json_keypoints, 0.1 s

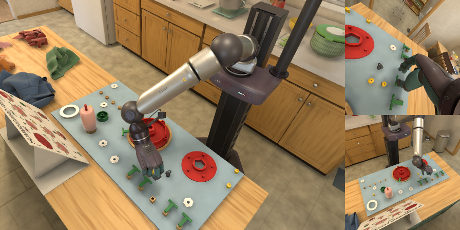R 641 20 93, 2 -1 -100, 23 97 -1, 25, tips 15 27 124, 24 66 125, 6 67 126, -10 40 66, -21 39 60. Base. Camera 987 322 843, -58 -41 -71, -64 76 9
{"arm": {"points": [639.2, 21.3, 212.8, 636.0, -1.8, 93.0, 646.3, 41.7, 92.7], "thumb": [15.4, 26.9, 124.1], "index": [24.1, 66.2, 125.2], "middle": [6.4, 67.0, 125.5], "ring": [-10.0, 40.5, 65.8], "little": [-21.4, 39.1, 59.6]}, "base": [0.0, 0.0, 0.000]}

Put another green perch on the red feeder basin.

{"arm": {"points": [666.0, 89.6, 211.9, 663.9, 66.7, 92.0, 670.1, 111.2, 91.9], "thumb": [15.5, 26.7, 124.2], "index": [24.0, 66.3, 125.2], "ring": [-10.0, 40.0, 66.2], "little": [-21.4, 38.7, 59.7]}}
